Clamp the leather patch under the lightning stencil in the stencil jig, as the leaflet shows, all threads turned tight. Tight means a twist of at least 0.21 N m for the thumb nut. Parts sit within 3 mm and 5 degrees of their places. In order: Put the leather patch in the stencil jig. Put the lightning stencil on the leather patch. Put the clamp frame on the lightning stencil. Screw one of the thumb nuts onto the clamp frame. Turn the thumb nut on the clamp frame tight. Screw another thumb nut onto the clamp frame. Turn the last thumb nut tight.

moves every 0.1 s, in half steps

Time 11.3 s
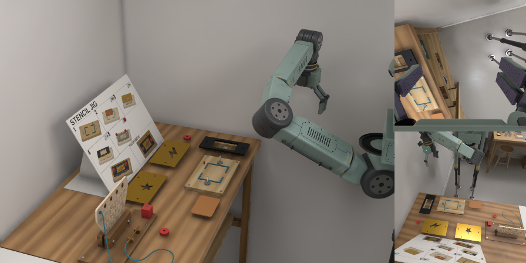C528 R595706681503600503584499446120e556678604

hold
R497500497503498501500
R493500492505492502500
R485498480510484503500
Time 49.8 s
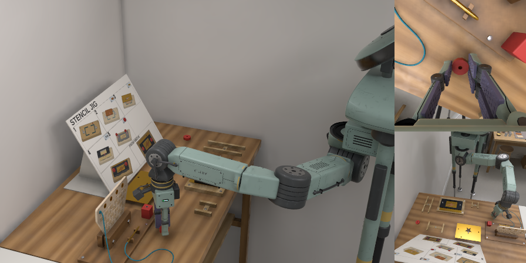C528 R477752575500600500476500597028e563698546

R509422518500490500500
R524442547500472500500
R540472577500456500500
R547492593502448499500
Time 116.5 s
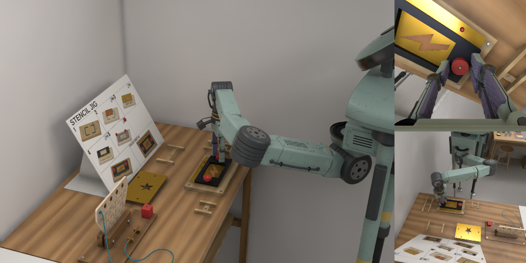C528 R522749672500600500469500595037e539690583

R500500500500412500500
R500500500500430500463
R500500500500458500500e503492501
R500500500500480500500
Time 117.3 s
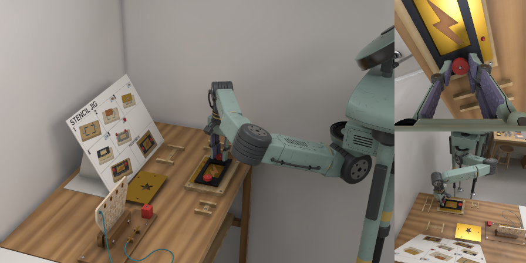C528 R523749672500600500423500564028e539688583

R500500500500592500500
R500500500500608500500
R500500500500610500500
R500500500500610500500
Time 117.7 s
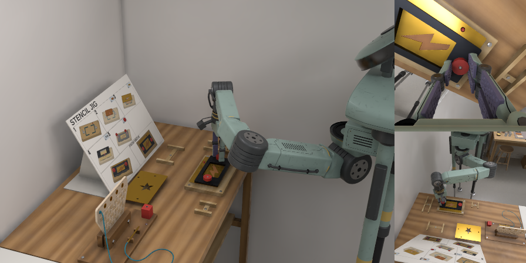C528 R523749672500600500489500599028e537694583

R500500500500608500500e489536502
R500500500500608500500
R500500500500610500500
R500500500500610500500
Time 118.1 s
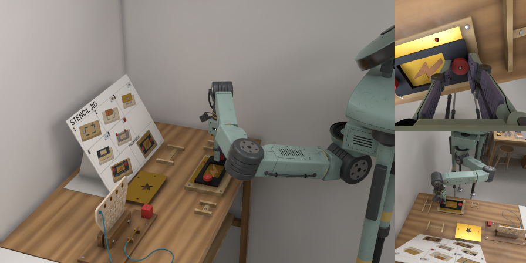C528 R523749672500600500566500575028e535701584

R500500500500608500500e502496499
R500500500500608500500
R500500500500610500500
R500500500500610500500e502494499
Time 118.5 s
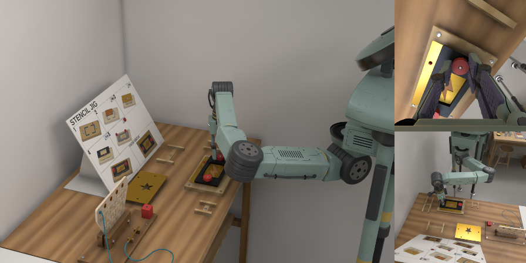C528 R523749672500600500599500513028e535703584

R499500498500608500500e503486498
R499500498500608500500
R499500498500610500500e500502500
R499500498500608500500e503490498
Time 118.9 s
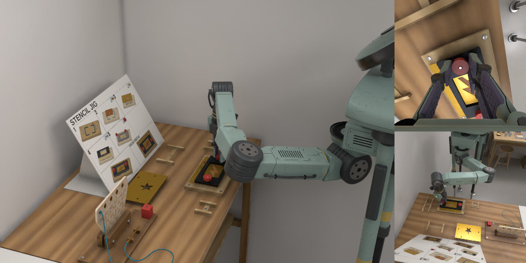C528 R523749672500600500569500428028e535702584

R499500498500610500500
R499500498500610500500e497512502
R499500498500606500500e503488498
R499500498500598500500
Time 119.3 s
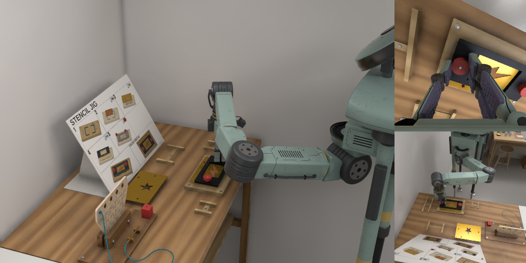C528 R523749672500600500494500400028e535702584

R499500498500584500500
R497500499500572500500
R498500501500564500500e502492499
R497500499501558502500e507476496
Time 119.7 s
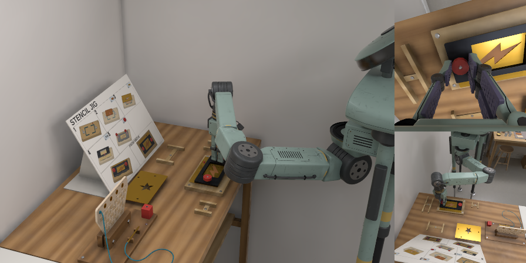C528 R523749672500600500441500419028e535702584

R497500499501554502500
R497500499500546500500
R498500501500538500500
R498500501500526500500
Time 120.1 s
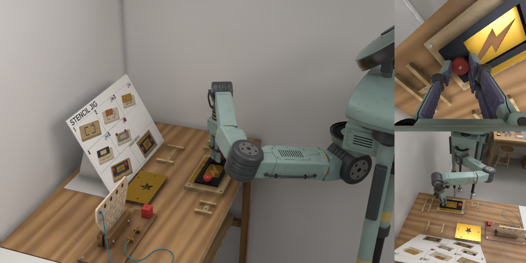C528 R523749672501600500417501444028e535702584

R500500500501514502500
R498500501501508502500
R498500501500508500500
R498500501500508500500
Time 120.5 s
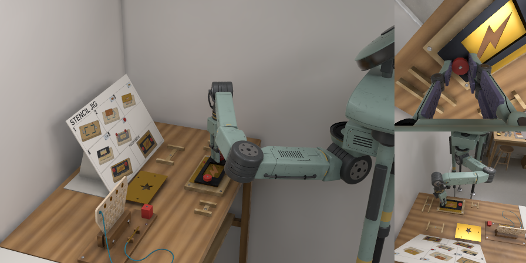C528 R523749672500600500414500449028e535703584

R498500501500508500500
hold
hold
R500500500501502502510
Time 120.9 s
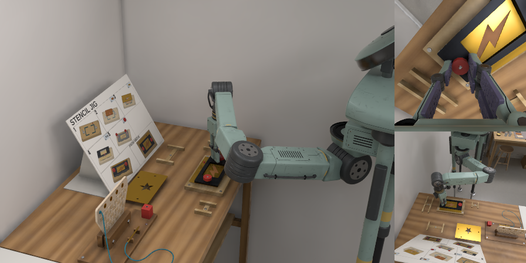C528 R523749672501600500412501452028e535703584

hold
R498500501500502500500
hold
R500498500
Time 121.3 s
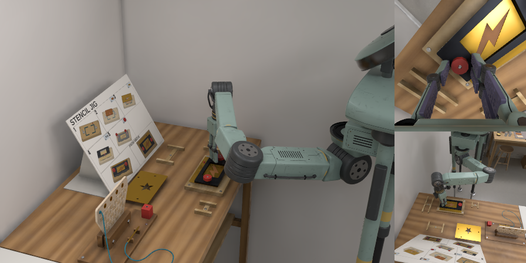C528 R522749672500600500412500453038e535703584

R502488499
R502472499
R502446499501500506500
R503428498507500515540
